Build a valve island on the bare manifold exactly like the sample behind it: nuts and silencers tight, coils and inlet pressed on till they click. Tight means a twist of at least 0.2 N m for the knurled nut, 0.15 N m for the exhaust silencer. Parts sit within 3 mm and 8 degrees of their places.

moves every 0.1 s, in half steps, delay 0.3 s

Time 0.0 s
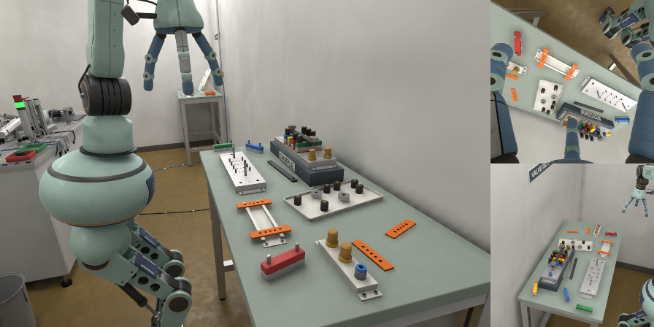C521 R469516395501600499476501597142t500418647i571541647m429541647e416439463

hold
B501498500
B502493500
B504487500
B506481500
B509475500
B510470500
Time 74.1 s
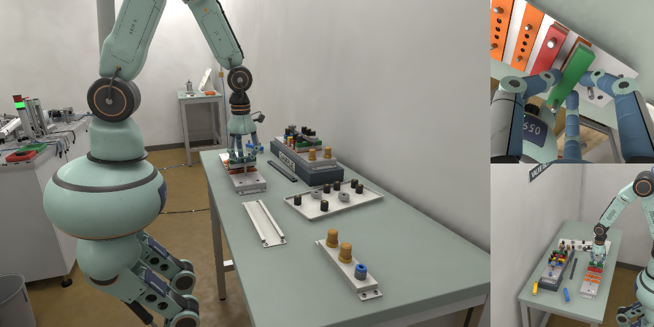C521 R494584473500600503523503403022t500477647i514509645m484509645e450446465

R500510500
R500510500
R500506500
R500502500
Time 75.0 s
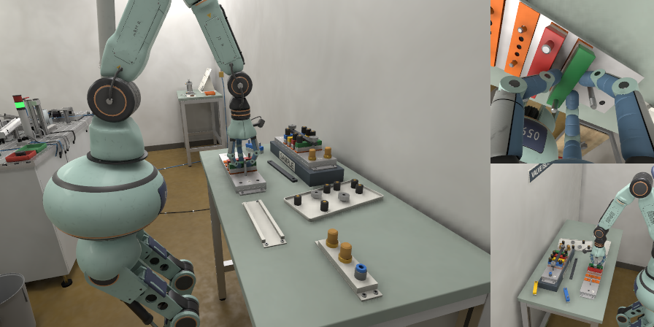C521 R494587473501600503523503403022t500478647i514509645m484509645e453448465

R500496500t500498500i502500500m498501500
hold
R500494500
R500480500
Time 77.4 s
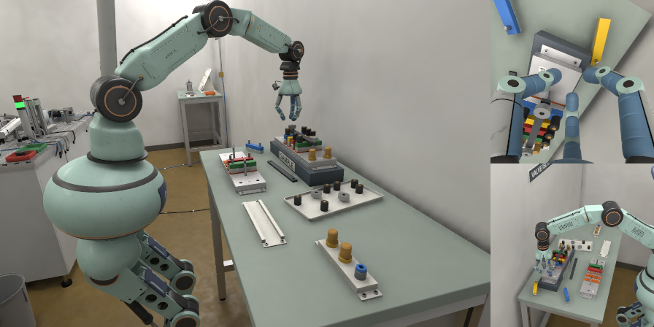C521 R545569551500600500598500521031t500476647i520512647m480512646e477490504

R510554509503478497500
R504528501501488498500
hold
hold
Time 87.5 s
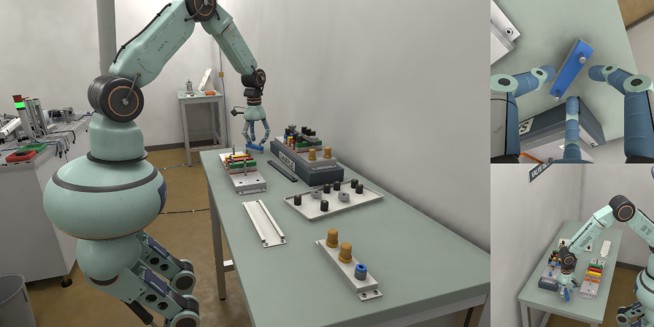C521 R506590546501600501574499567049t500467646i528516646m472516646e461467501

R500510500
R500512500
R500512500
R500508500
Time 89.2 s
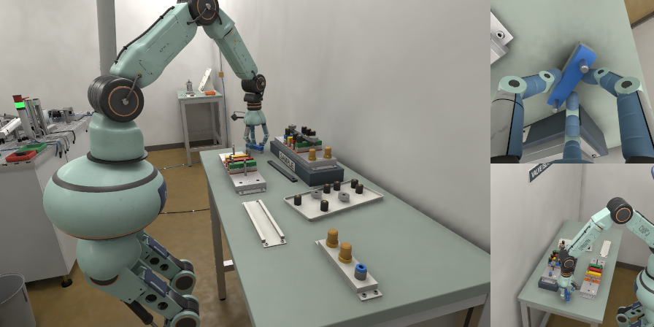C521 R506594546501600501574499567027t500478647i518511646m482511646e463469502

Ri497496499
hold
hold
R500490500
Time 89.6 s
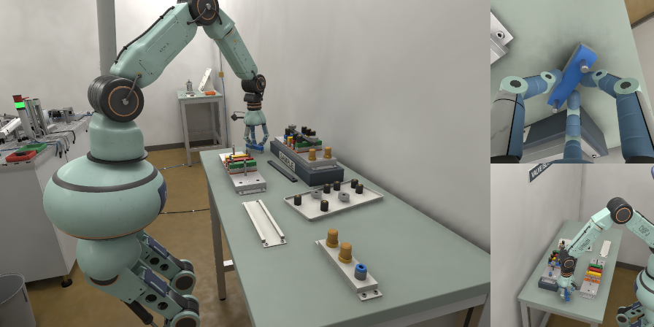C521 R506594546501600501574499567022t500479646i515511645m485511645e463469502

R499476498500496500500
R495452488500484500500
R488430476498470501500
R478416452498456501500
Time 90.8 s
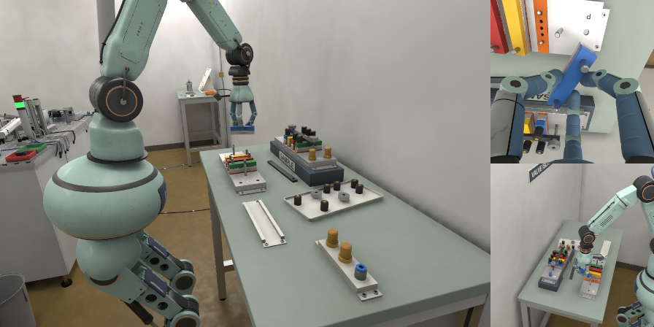C521 R491567514501600498509502600022t500479646i515511645m486510645e441444476

R492560483498472501500
R497536495498484499500
R500514500
R500504500
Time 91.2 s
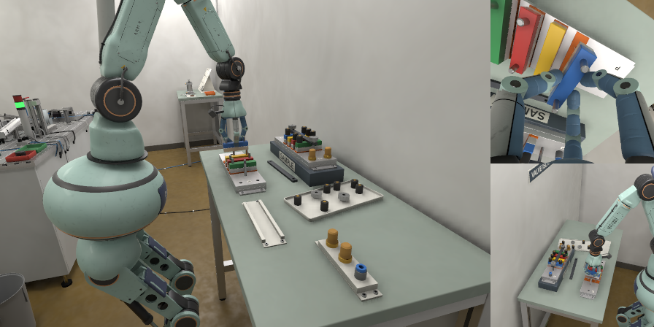C521 R487581503501600496478504598022t500479646i515511645m486510645e446446477

hold
hold
hold
R500500500501500502500
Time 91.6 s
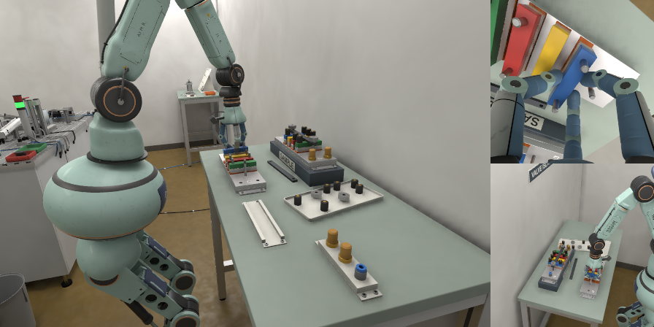C521 R487583503502600496476505597022t500479646i515511645m486510645e447447478

R500502500505500505500
R500506500505502505500
R500510500
R500510500
R500510500
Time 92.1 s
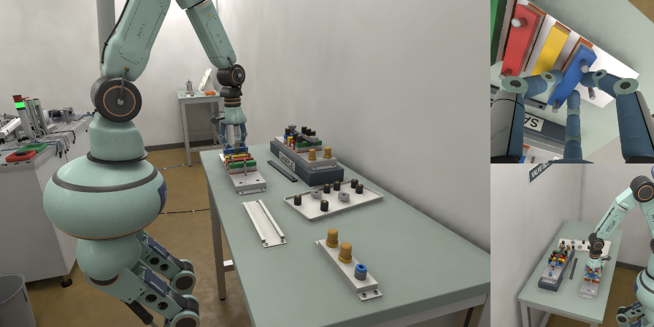C521 R487583503500600498476502597022t500479646i515511645m486510645e448447477

R500510500
R500510500
R500508500
hold
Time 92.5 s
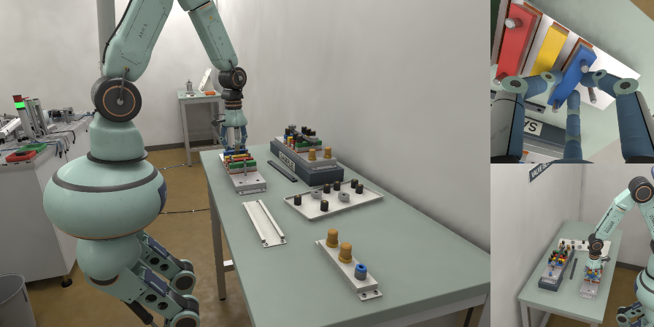C521 R487586503499600498476502597022t500479646i515511645m486510645e450449479

hold
R500498500t500506498m503496499
Rt500503499i499498499m501498499
R500498500t500499500i501500500m499500500
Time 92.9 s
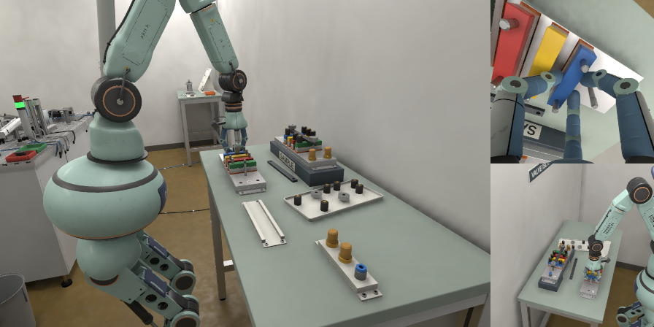C521 R487587503499600498476502597022t500479646i515511645m486511645e451449479

R500496500t500498500i502501500m498501500
hold
R500492500
R500480500
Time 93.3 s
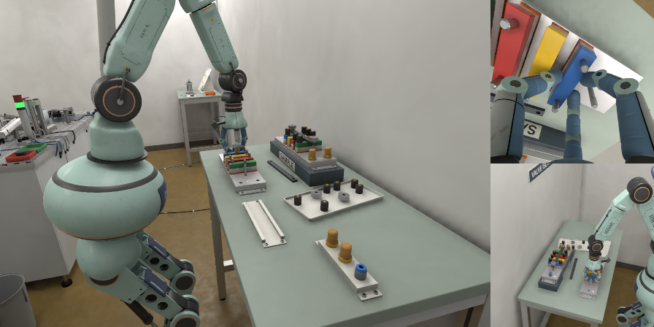C521 R487587503499600498476502597024t500477647i515511645m485511645e450449479

R501464496
R504446487500506500500i502500501m498500501
R511434470500514500500i503500501m497500501
R523434440500522500500m497500501
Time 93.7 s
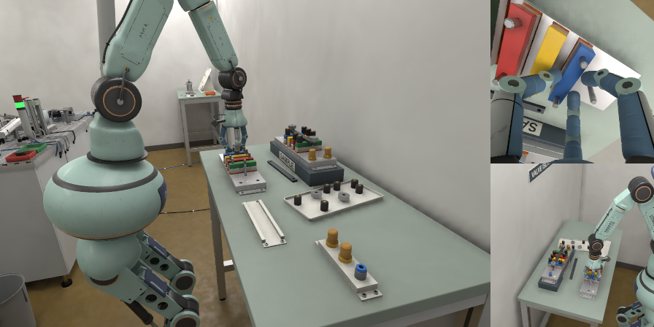C521 R487583503499600498476502597027t500476647i517512645m484512645e447447477

R536442410500526500500i503500501m497500501
R545454392500528500500
R548468385500528500500
R548480385498528499500
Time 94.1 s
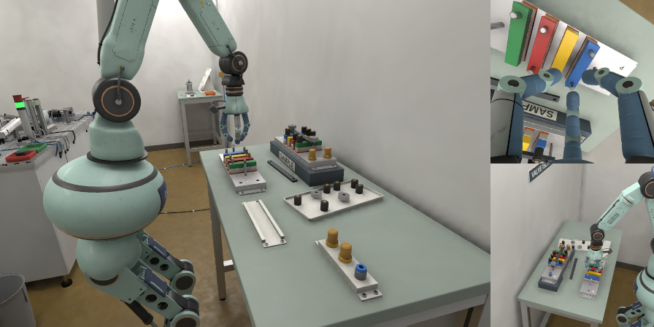C521 R490570493500600499488501599029t500476647i519512646m481511646e438441467

R548486383498528499500
R551494381498528499500
R551498379498528499500
R551502379498528499500
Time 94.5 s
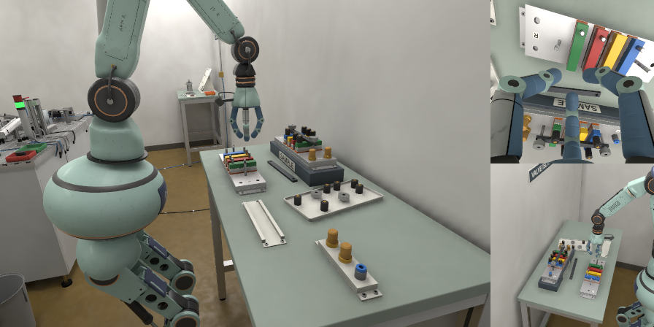C521 R501563468499600500509500600031t500476647i520511646m480511646e438441461

R549506381498528499500
R549510381498528499500
R549514381498528499500
R549518379496528499500
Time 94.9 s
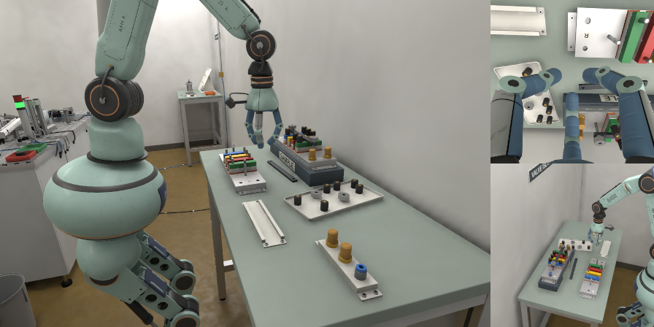C521 R511562442499600501530500595031t500476647i521512646m480511646e447444454

R549520379496528499500
R551524381498528499500
R551528381499528498500
R548536383499528498500
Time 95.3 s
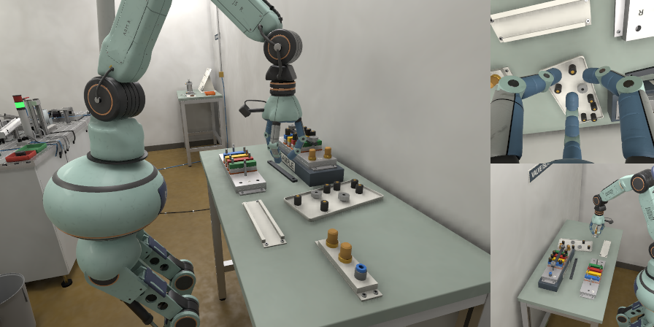C521 R522565417499600500549500587031t500476647i521512646m480511646e459452443

R548542385499528498500
R542548396498526499500
R534552416498522499500
R524550445497518497500
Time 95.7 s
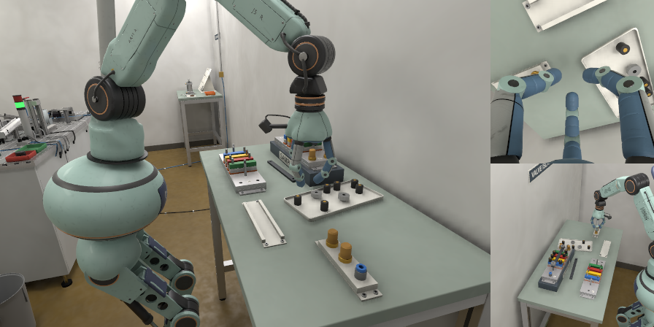C521 R532571391500600501566499575031t500476647i521512646m480511646e470466428

R513542470497512497500
R505524489498506499500
hold
hold
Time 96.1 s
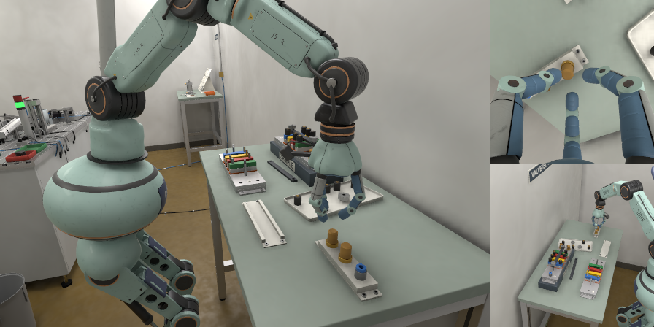C521 R539581375500600500577499564031t500476647i521512646m480511647e476478419

hold
R500502500
R500506500
R500510500501500498500
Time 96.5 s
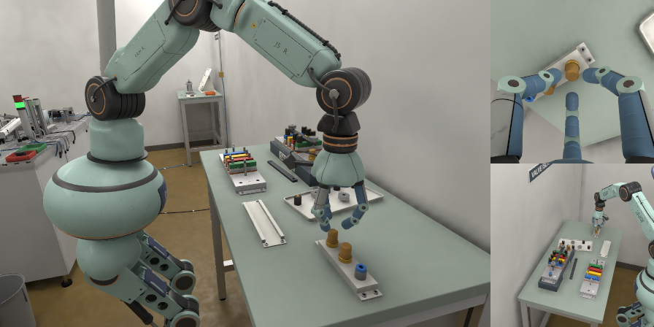C521 R539583375500600500578500563031t500476647i521512646m480511647e476478419

R502512501
R500512500
R500512500
R500510500
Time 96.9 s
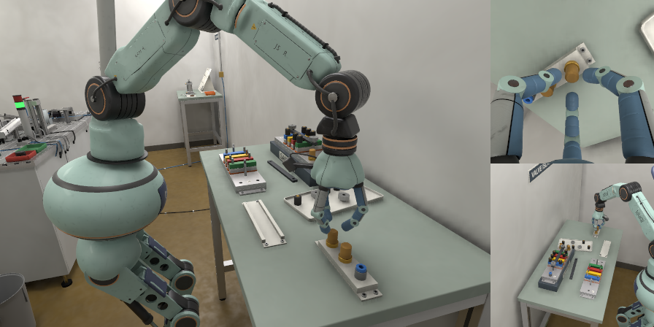C521 R539585375501600500578499563031t500476647i521512646m480511647e477479419

R500510500
R500510500
R500510500
R500508500
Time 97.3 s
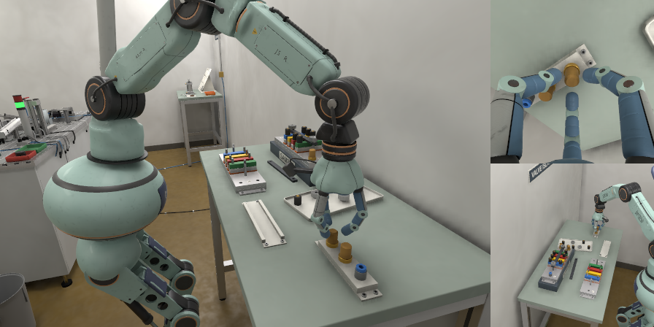C521 R539587375501600500578499563031t500476647i521512646m480511647e477480418

hold
R500500500
hold
Rt500505500i496498500m504498500
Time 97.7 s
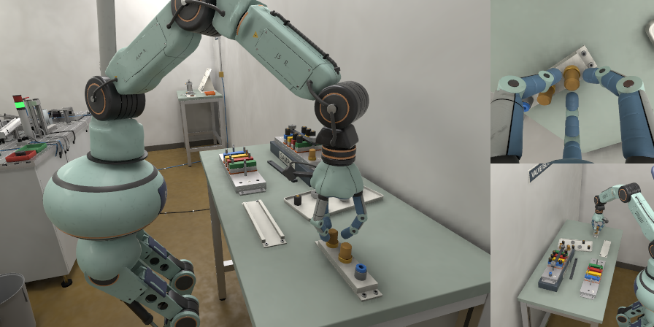C521 R539589375501600500578499563031t500476647i521512646m480511647e478481418

hold
Rt500505500i496498500m504498500
Rt500505500i496498500m504498500
Rt500505500i496498500m504498500
Rt500505500i496498500m504498500
Rt500500499i496498500m500499500
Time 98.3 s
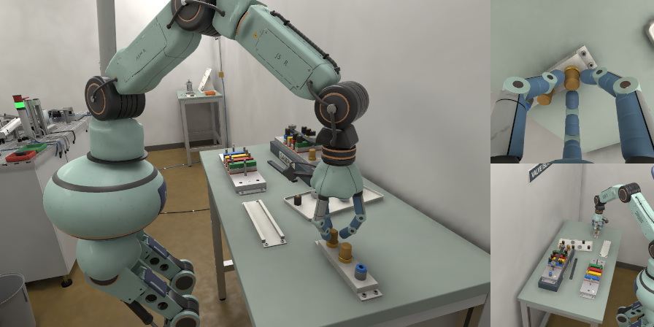C521 R539588375501600500578499563022t500482647i517510646m483509647e478481418

Rt500504498i496498498m504497498
Rt500509496i490494494m511494494
Rt500511495i489493493m513493493
hold
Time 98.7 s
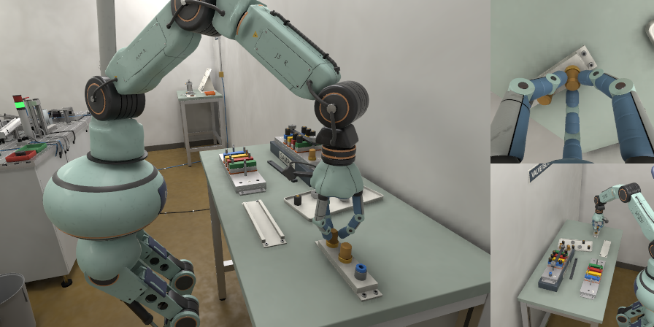C521 R539588375501600500578499563017t500484647i514508647m485508647e477481418

Rt500509496
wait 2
R500482500
R499464504498496499500
R492452521498478499500
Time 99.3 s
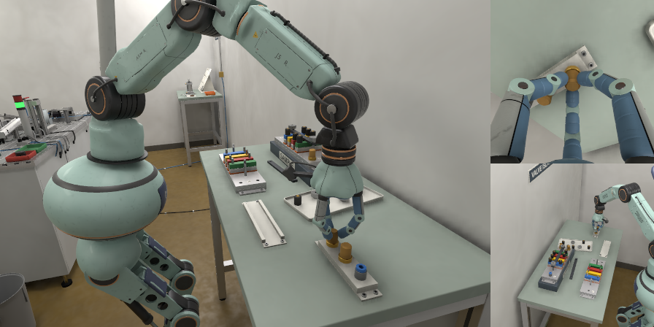C521 R539589375501600500578499563015t500485646i513508646m486508647e478481418

R482446543500458500500
R469452572500440500500
R460462597500426500500i489494494m512492493
R454472612501420502500
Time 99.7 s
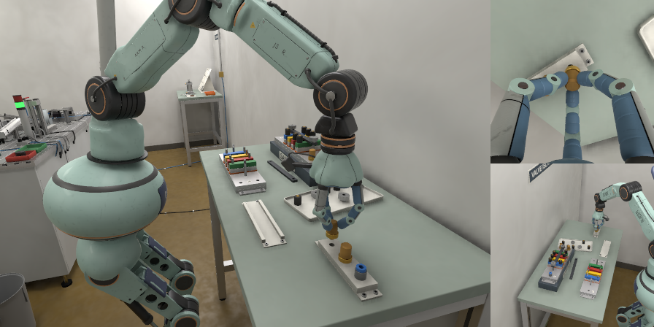C521 R538581378502600499570499571015t500485646i513508646m486508646e474473423

R453482613501420502500t500511495i487493493m514491492
R451490613501420502500t500512494i486492492m516491491
R451494613499422502500t500513493i485491491m516490490
R452498615500420500500t500513494
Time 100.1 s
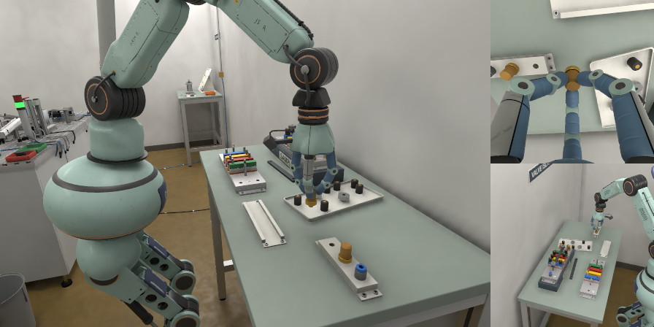C521 R529573399502600499522500597015t500485646i513508646m486508646e465459436

R452502615502420501500
R451508615501420502500
R452514611501420502500
R456522604502424501500
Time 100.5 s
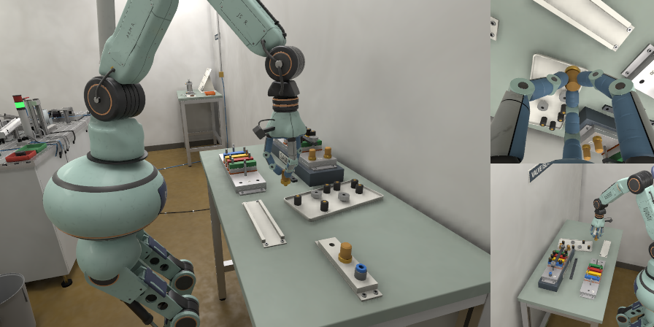C521 R519572424502600499463501593014t500486646i513508646m486508646e456450448

R460530595502430501500
R472536569502444501500
R484540541502460501500
R493528519502478501500
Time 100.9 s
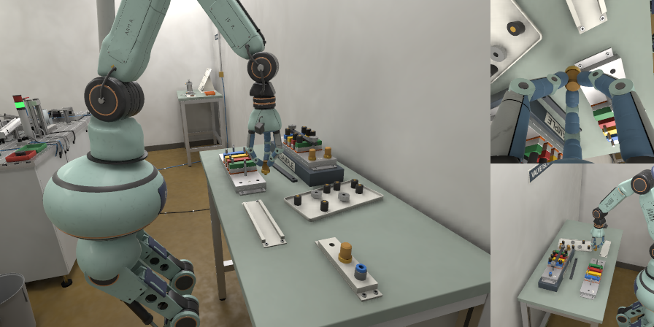C521 R508576448501600499417501556014t500486646i513508646m486508646e452447457

R498512506
R500504500
hold
hold
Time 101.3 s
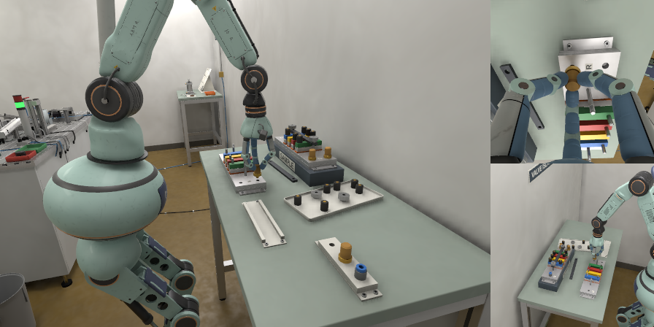C521 R505583456501600500406501533014t500486646i513508646m486508646e455449459

hold
hold
R502502501498502499500
R502506501497502497500
R500508500
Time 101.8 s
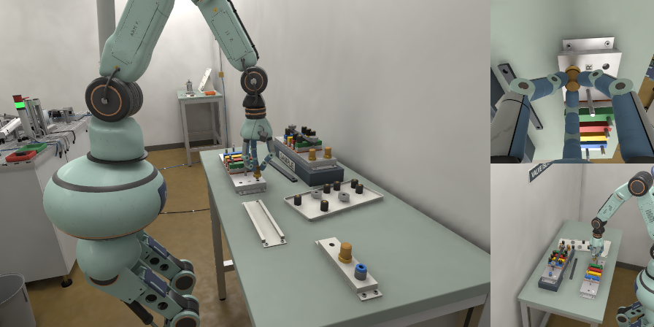C521 R505584456501600500406501533014t500486646i513508646m486508646e455449459

R500510500
R500512500
hold
R500498500
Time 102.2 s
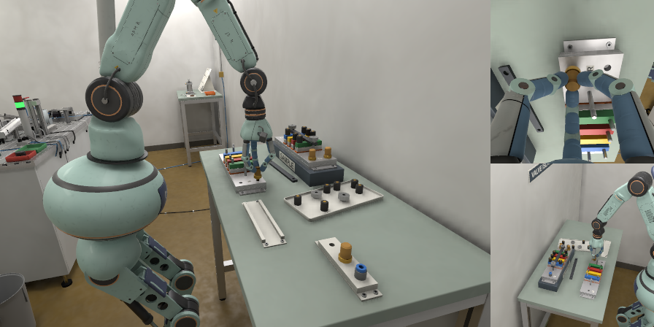C521 R505585456502600499406502534014t500486646i513508646m486508646e456449459

hold
hold
hold
hold
hold
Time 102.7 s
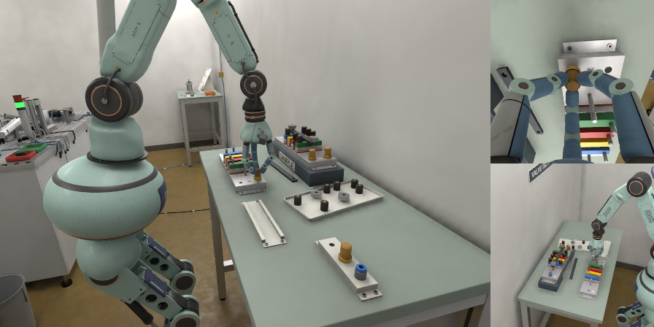C521 R505586456502600499406503534014t500486646i513508646m487508646e457450459

R500500500500516500500
R500500500500538500500
R500500500500568500500
R500500500500592500500
R500500500500604500500
R500500500500608500500
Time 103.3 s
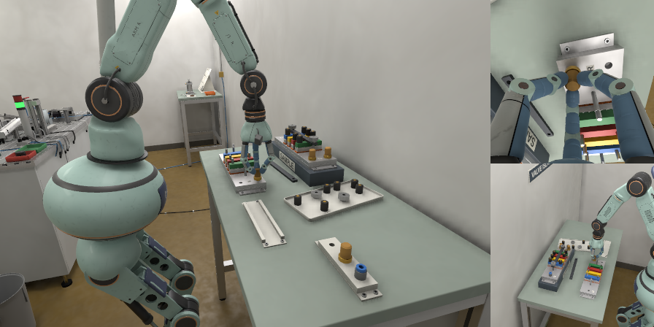C521 R505586456502600499420502560014t500486646i514507646m487508646e457450459

R499500502502608501500
R499500502502608501500
R500500500500608500500t500513493m514490492
R501500502500608500500
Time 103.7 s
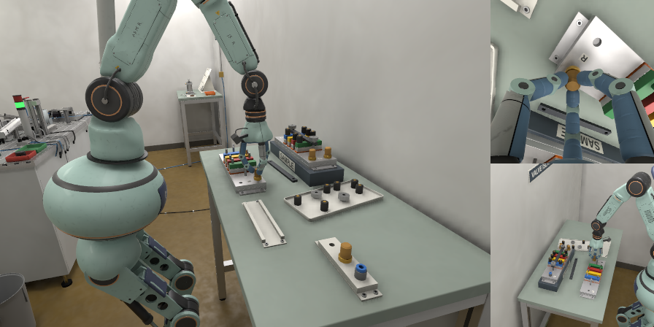C521 R505586456501600499487501599014t500485647i514507646m487508646e457450459

R501500502500608500500
R502500501500608500500
R501500502500608500500
R501500502502608501500
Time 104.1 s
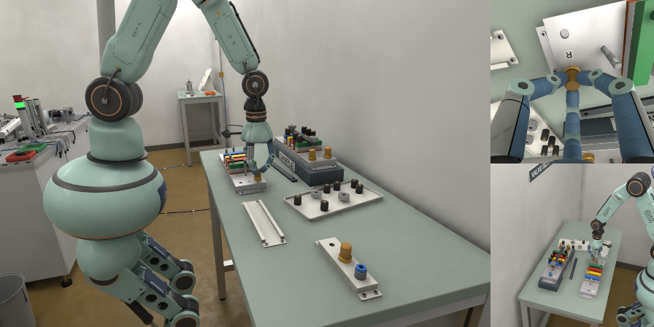C521 R505586456500600499563501577014t500485646i514507646m487508646e458450459

R502500501502608501500
R502500501500608500500
R501500502498610499500
R502500501501608498500
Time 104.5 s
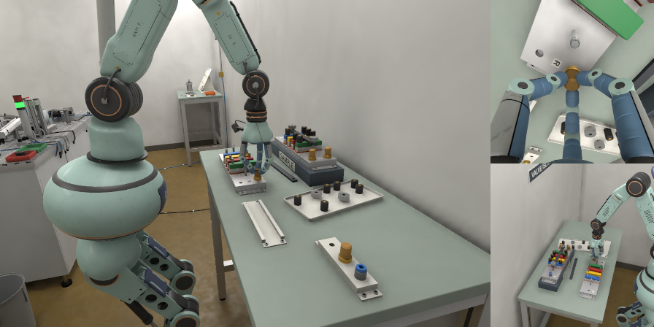C521 R505586456499600501600501508014t500485646i513507646m487508646e458450459

R502500501501606498500
R502500501500608500500
R502500501500608500500i485493491m514489491
R502500501500608500500
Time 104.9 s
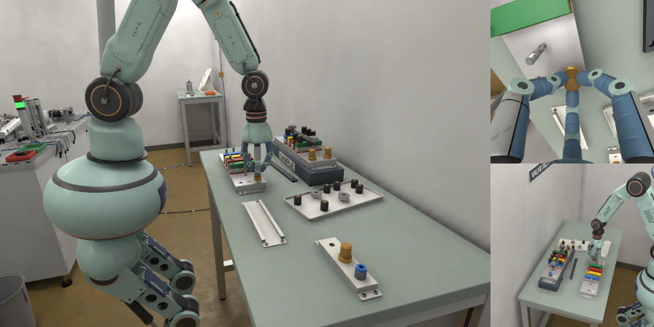C521 R505586456501600501574500433014t500485646i513507646m487508646e458450459

R502500501500608500500
R502500501500608500500
R502500501500610500500
R502500501498608499500
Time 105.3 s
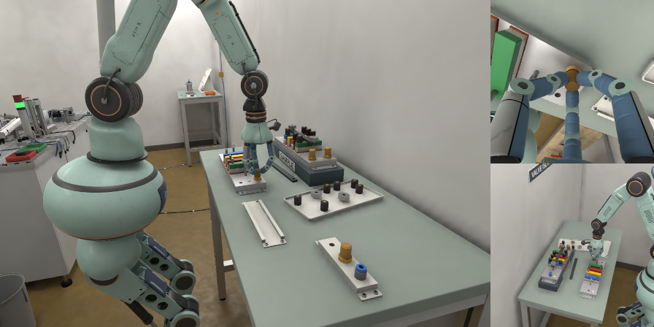C521 R505586456501600501502501400014t500485646i513507646m486508646e457450459

R502500501498608499500
R500500500501598498500
R500500500501562498500
R502500501500522500500
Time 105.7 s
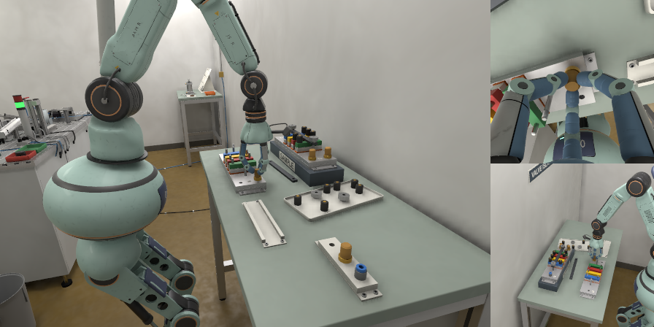C521 R505586456502600500428501431014t500486646i513507646m486508646e457450459

Rt500511495i487494493m512489493
Rt500510496i488495494m510490494
Rt500508496i491495495m508492495
R500500500498498499500t500503499i497498499m503497499
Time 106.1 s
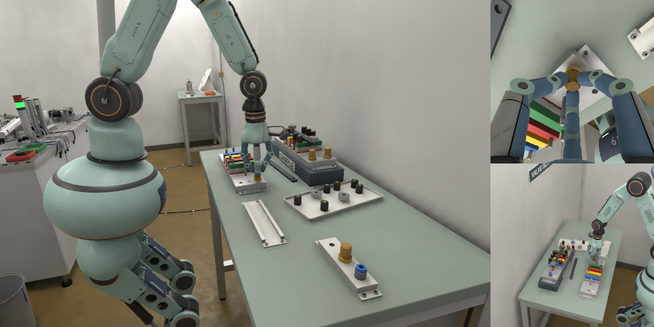C521 R505586456502600500412502453014t500486646i513508646m486508646e457450459

R500500500500496500500t500499500i501500500m499500500
R500500500500494500500t500497500i503501500m498501500
R500500500500490500500t500496499i503502499m497502499
R500498500499478502500
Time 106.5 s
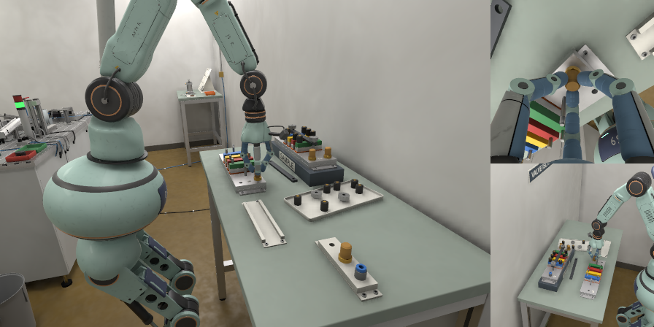C521 R505586456502600500412502452017t500485647i514508647m486509647e457450459

R500494500499462504500t500498500i501501500m498501500
R500490500499430502500t500498501i501500501
R500490500500400500500i501500501
R498494499500386500500
